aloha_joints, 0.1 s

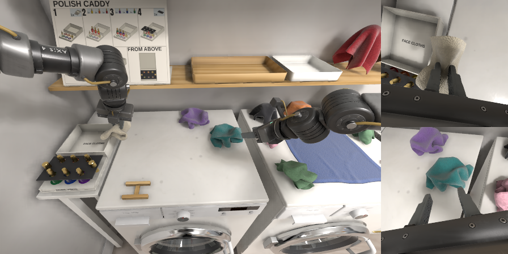R joints 112 56 -121 125 -34 -24 -60, 567 -257 138, 63 35 -70, 48 -88 0, 51. L joints 118 16 -129 89 -69 7 -22, 634 259 142, 27 27 -92, 3 -96 -27, 15. Torso joints 704. Base. Head -3 41. Camera 134 -5 557, 75 -4 -66, -5 -100 0
[2.053, 0.283, -2.254, 1.553, -1.208, 0.114, -0.388, 0.14, 1.953, 0.982, -2.112, 2.182, -0.598, -0.412, -1.054, 0.46, 0.704, 0.000, 0.000, 0.000, -0.052, 0.720]

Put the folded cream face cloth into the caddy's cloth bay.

[2.063, 0.331, -2.314, 1.544, -1.185, 0.096, -0.457, 0.08, 1.951, 0.982, -2.113, 2.182, -0.596, -0.413, -1.055, 0.46, 0.704, 0.000, 0.000, 0.000, -0.051, 0.719]
